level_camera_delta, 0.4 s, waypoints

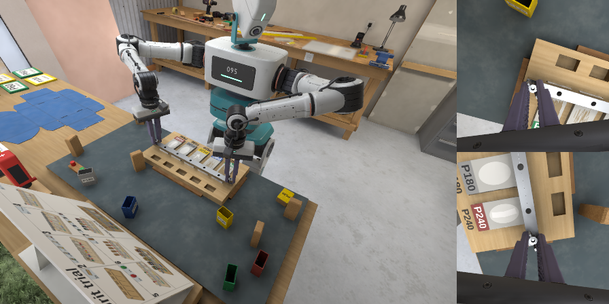R -259 590 732, -1 100 -1, -76 -1 -65, 15. L 56 591 536, 2 100 0, -99 2 11, 13. Base. Camera 1512, 5 65 76, 100 -8 0

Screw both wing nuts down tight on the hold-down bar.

R500499501501573499485 L499500498500545500487 B500500500
